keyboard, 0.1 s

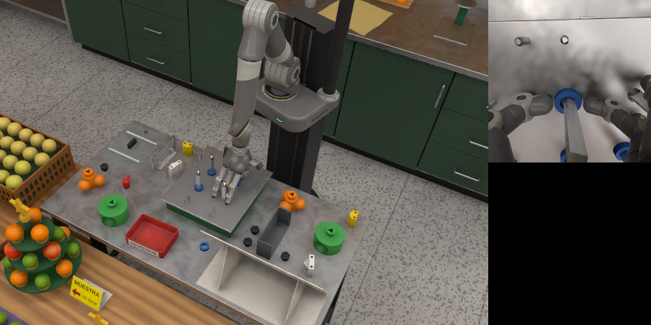R 27 1496 1334, -4 100 -7, -55 -8 -83, 37, tips 0 -33 158, 30 102 172, 0 28 160, -30 104 171. Base. Camera 1572, 3 72 70, 100 -4 0

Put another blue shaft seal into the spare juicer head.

> r2 w1 z6 thumb 0 2 0 index 0 4 -2 middle 0 -4 0 ring 0 2 -2
